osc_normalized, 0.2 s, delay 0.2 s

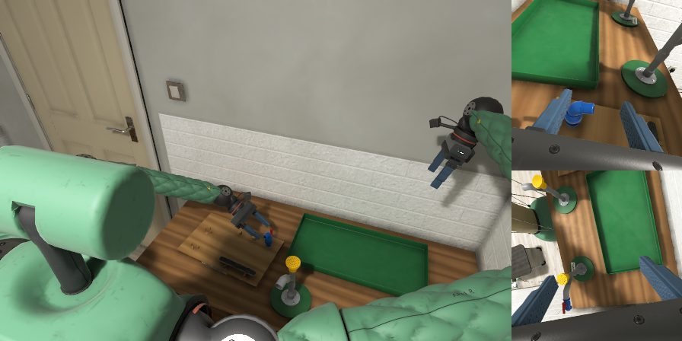R 785 -583 1247, -17 32 -93, 98 -6 -20, 110. L 747 -55 883, -15 -84 -53, -99 17 0, 66. Camera -123 -344 1854, 76 27 -59, 32 -95 -2

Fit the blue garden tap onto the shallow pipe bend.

[0.000, -0.001, 0.000, 0.000, 0.000, 0.000, -1.00, 0.055, 0.007, -0.079, 0.007, -0.007, -0.013, -0.19]
